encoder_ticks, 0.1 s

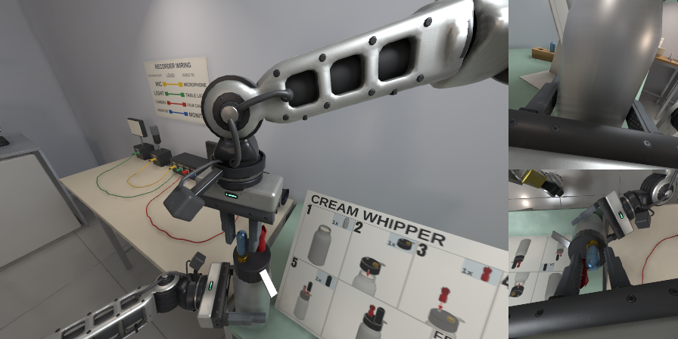R joints 132 16 -109 110 -52 73 109, 328 -15 263, 0 0 -100, 47 89 0, 32. L joints 32 36 -67 96 -35 44 -105, 331 -48 80, -15 -99 1, -99 15 0, 78. Torso joints 478. Base. Camera 131 -11 499, 88 -11 -47, -12 -99 0
3555,2235,804,3305,1451,2882,3287,32,2412,2454,1284,3145,1649,2554,853,78,478,0,0,2048

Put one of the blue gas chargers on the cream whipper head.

3565,2233,800,3305,1460,2880,3284,32,2413,2454,1283,3145,1648,2553,855,68,478,0,0,2048
